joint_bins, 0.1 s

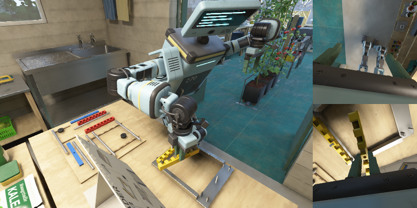R joints -41 105 68 96 95 -87 -62, 476 -489 110, -1 0 -100, 99 -14 -1, 17. L joints 148 46 -87 127 -59 97 -97, 352 175 275, 0 0 -100, 0 -100 0, 110. Torso joints 376. Base. Camera 782 -807 597, -70 50 -51, 59 81 -2

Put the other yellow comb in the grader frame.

127 131 128 127 129 129 127 18 128 128 128 128 128 128 128 255 128 128 128 128
